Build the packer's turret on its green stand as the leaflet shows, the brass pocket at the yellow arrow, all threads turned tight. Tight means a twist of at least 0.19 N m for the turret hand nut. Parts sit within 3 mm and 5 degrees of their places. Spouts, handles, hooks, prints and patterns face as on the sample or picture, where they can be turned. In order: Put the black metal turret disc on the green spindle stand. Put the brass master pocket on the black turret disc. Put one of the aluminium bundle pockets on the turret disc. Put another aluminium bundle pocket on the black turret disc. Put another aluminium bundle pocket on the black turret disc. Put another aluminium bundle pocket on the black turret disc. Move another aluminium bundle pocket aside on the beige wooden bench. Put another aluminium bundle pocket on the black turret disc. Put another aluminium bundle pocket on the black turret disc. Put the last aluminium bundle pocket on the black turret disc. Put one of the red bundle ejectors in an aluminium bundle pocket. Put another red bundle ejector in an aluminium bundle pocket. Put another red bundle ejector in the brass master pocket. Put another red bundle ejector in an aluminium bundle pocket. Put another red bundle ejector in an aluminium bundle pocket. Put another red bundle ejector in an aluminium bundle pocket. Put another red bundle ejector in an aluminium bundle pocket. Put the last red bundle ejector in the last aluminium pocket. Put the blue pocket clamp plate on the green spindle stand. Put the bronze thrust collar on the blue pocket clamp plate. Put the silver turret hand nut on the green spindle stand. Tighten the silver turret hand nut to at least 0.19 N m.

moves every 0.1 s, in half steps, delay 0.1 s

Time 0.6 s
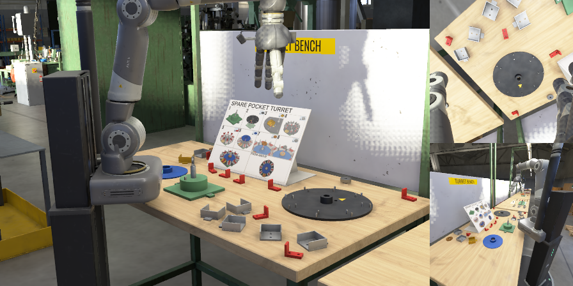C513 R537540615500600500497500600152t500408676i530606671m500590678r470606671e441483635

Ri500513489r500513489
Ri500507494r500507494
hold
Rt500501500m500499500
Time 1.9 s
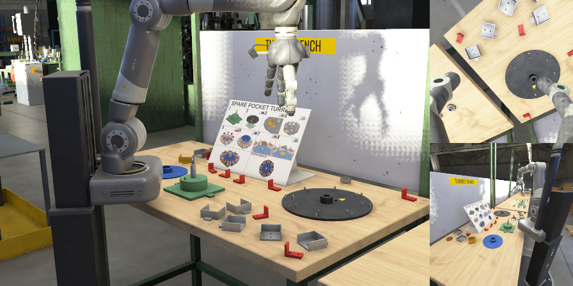C513 R544552596499600501497499600113t500427676i530625657m500564678r470625657e452486631

R528572424t500508499m500488500
R528572424499498497500t500509499m500488500
R525570425t500509500m500488500
R525570425t500510500m500488500
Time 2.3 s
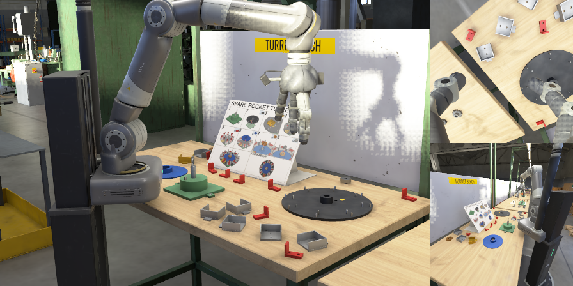C513 R550568579499600500495500600089t500436676i530625657m500549678r470625657e463491625

R527572426t500510500m500495500
R527572426t500510500m500495500
R527572426498498499500t500511500
R528572424t500512500
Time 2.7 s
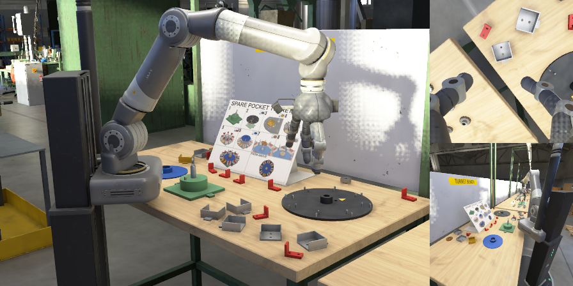C513 R555584563499600501495499600069t500447676i530625657m500539678r470625657e474499616

R529572425499498497500t500511500
R528572424t500507499i500497503m500487497r500497503
R527570426t500503500i500500501m500499500r500500501
R526572428t500507499i500498501m500491498r500498501
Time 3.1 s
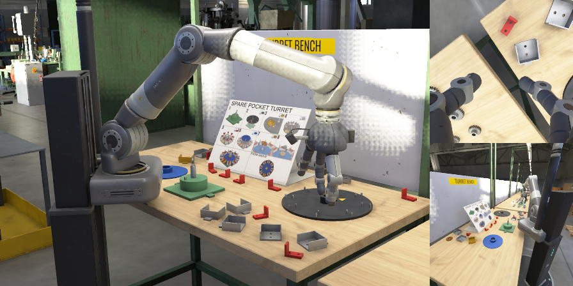C513 R561599547499600500494500600052t500459676i530624657m500534677r470624657e485511605

R527574431t500502500i500501499m500506501r500501499
R522574440498498499500i500502498r500502498
R518570453
R512556470
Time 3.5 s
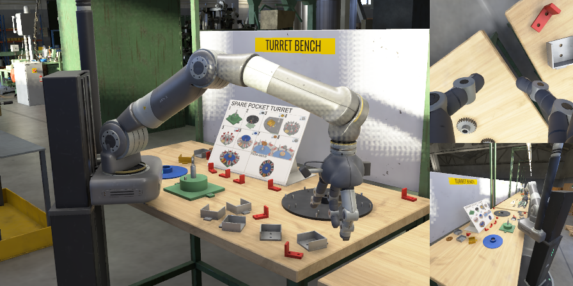C513 R567616532499600501493499600048t500462675i530622660m500534677r470622660e493527594

R507540486499500497500
R503524495
hold
hold
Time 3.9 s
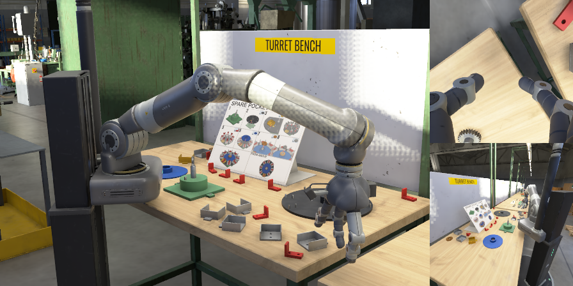C513 R568625527500600500493500600051t500462675i530623659m500536678r470623659e495534590

hold
hold
B499500504
B497500513
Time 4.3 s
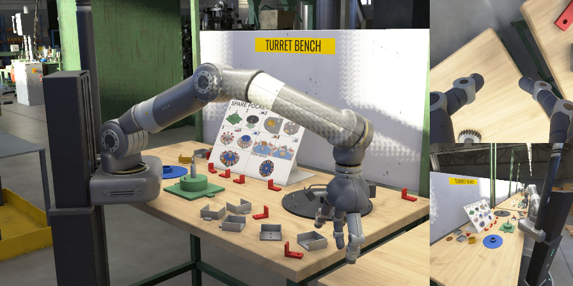C513 R568625527500600500493500600051t500462675i530623659m500536678r470623659e495534590

B495500525
R503498504 B492500538
R503500504 B490500549
R500500504 B488499559
